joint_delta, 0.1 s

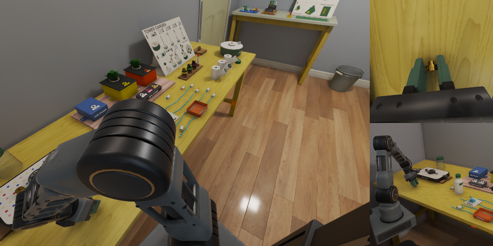R joints -40 9 127 -27 53 -57, 354 159 31, 16 -35 -92, -90 -43 1, 22. Torso joints 288. Base. Camera -4 106 588, 49 -53 -69, -73 -68 0

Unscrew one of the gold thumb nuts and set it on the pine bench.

R615467515744427222494 B500500500
